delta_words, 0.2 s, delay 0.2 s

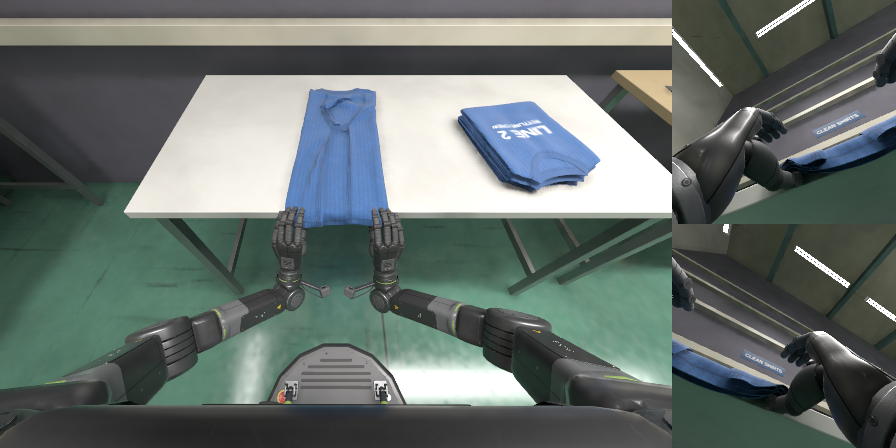R 99 521 368, -15 -29 95, 5 -96 -28, 63, tips 15 8 124, 21 85 125, 4 86 126, -12 86 121, -28 88 109. L -88 521 371, 18 -29 94, 6 96 28, 63, tips 15 -8 124, 21 -86 125, 4 -86 125, -12 -86 122, -28 -88 109. Base. Head 0 52. Camera 535, 0 83 56, 100 0 0

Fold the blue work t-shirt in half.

R up 5 near 1 close 2t500502500i500499500m500499500r499499500l501499500 L up 5 tipaway 0 close 1t500499500i500501500m500501500r500500500l500500500 E500500
